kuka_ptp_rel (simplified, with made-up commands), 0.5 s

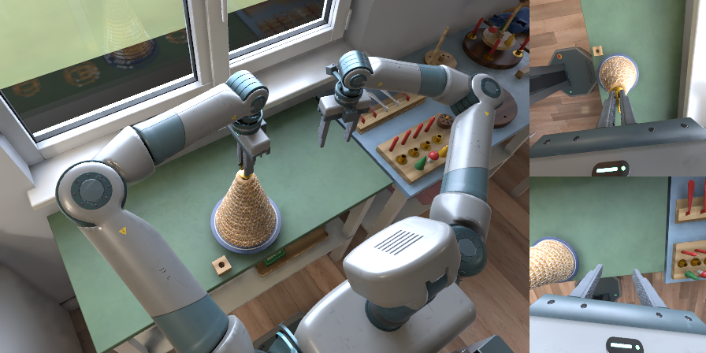R joints 103 56 -84 117 -76 102 -102, 512 -299 249, -1 0 -100, -26 -97 0, 71. L joints 119 17 -95 101 -62 89 -6, 512 0 321, 0 0 -100, 100 1 0, 10. Torso joints 607. Base. Camera 31 286 1131, 45 -32 -83, -53 -85 4

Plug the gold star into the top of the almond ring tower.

R: PTP_REL {A1 -0.07, A2 -0.12, A3 -0.05, A4 -0.29, A5 -0.06, A6 0.01, A7 -0.18}
L: PTP_REL {A1 -1.37, A2 0.17, A3 -0.72, A4 1.05, A5 -1.46, A6 -1.17, A7 0.52}
L: GRIP(0.0)
